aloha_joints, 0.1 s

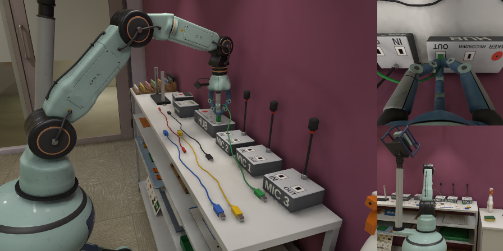R joints -17 27 69 -4 72 -43, 545 155 102, 3 -1 -100, 49 87 1, 1, tips 0 -8 148, 8 4 146, -8 4 147. Torso joints 156. Base. Camera 113 -781 424, 29 89 -35, 95 -31 0
[-0.291, 0.466, 1.213, -0.073, 1.253, -0.748, 0.01, 0.000, -0.008, 0.148, 0.008, 0.004, 0.146, -0.008, 0.004, 0.147, 0.156, 0.000, 0.000, 0.000]

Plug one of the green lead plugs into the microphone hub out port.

[-0.290, 0.479, 1.207, -0.071, 1.263, -0.750, 0.24, 0.000, 0.017, 0.130, -0.022, -0.012, 0.122, 0.021, -0.012, 0.122, 0.156, 0.000, 0.000, 0.000]
